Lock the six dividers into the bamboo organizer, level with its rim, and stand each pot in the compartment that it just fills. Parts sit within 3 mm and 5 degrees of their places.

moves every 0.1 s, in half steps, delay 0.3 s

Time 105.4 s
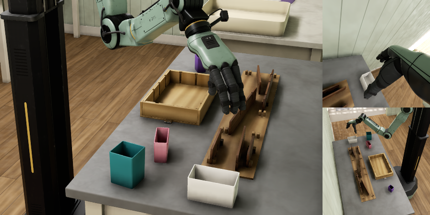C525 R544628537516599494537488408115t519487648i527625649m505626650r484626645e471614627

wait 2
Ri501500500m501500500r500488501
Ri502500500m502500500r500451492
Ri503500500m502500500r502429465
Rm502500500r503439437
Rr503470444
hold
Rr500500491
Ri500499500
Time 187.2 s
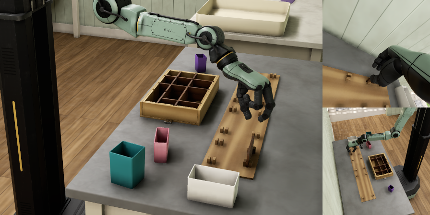C525 R572663580507598480584484449027t519534648i530579650m509579649r486549580e466598644

R487506439488480515500
R490512463491486508500
R495514482495492503500
R497514492
R501508497
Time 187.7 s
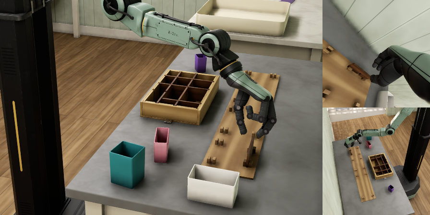C525 R567664561494594467595496471027t519534648i530579650m509579649r486549580e472593634

hold
hold
hold
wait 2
R503502508506500498500t500502500i500497500m500498500
R505504516514500496500t500501500i500499500m499500500
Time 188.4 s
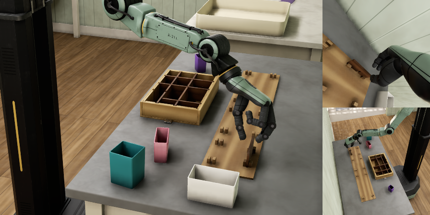C525 R567666560494594466596496472027t519534648i530579650m509579649r486549580e473593633

R509506528526498492500t500505499i500497499m499498499r500500499
R514510539537498490500t500501500i500498500m500499500r500500499
R514516539537498490500i501500500r501500500
R511524531531498492500t500504500i500498500m500499500r500500499
R507534517518500495500t501511497i499494498m500495498r500500496
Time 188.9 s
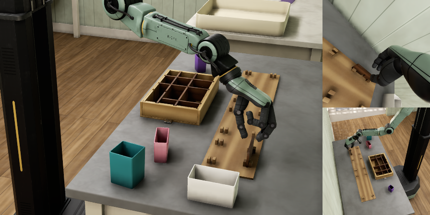C525 R569668567499599484596497472021t520537648i530576650m508577649r486549579e474592631

R501540504t500501500i500498500m500498500r500500501
R500534500t500501500i500499500r500500501
R500524500t500504499i500498500m500498500r500500499
R500510500t500496501i500501501m500501501r500500501
Rt500496502m500500501
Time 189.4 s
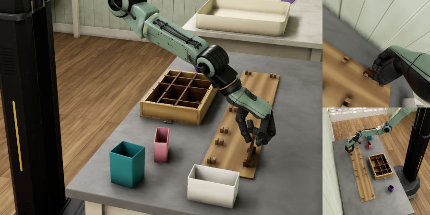C525 R571677572502600499596497472015t520541648i531573649m508575649r487548579e477588627

Rt499494502
Ri500501500
Rt500503500i500497500m500498500
Rt500506500i500494500m500495500
Rt500506500m500495500
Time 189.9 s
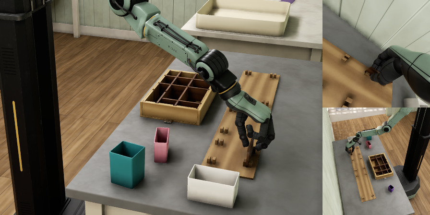C525 R571678572503600499596497472018t519537649i531574650m508575650r487548580e478588626

Rt500506500i500493500m500494500
Rt500506500i500493500m500494500
Rt500505500i500494500m500494500
Rt500500499i500498499m500494500
Rt501508497i499495498m500498498r500500499
Rt501516495i498493497m499496497r500500496
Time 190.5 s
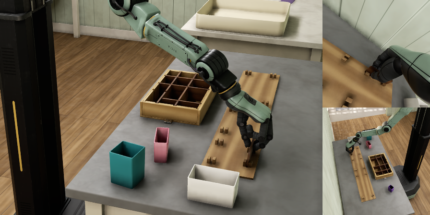C525 R571678572503600499596497472003t519544650i531566651m508567650r487548580e478588626

Rt502521493i498491497m499495496
Rm499493496r500500496
Ri498489496r500500497
Rr500500497
Rr500500497
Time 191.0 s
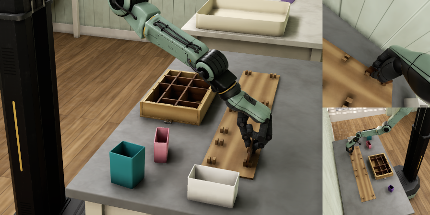C525 R571679572503600499596497472001t519546649i531565651m508566650r487548576e478588626

Rr500501497
R500498500
R500488500r500501497
R500476500
R500458500r500501497
